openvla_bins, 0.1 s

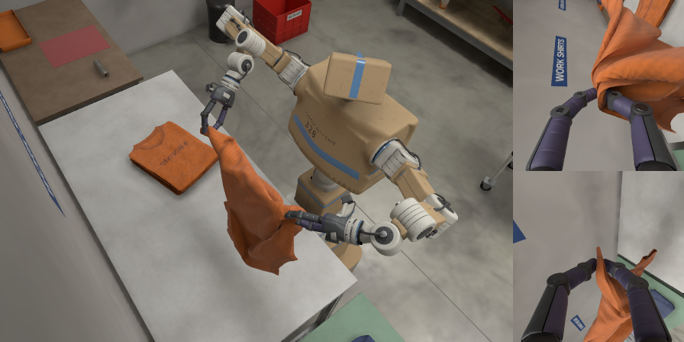R -159 -132 1310, -46 89 6, 56 23 80, 0, tips 0 -7 147, 0 9 148. L 87 116 1022, -85 -15 50, 39 46 80, 0, tips 0 9 147, 0 -7 148. Base. Camera 1558, 3 -58 -82

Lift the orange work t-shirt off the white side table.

126 127 129 128 128 128 0 128 128 128 128 128 128 128 128 128 128 128 128 0 128 128 128 128 128 128 128 128 128
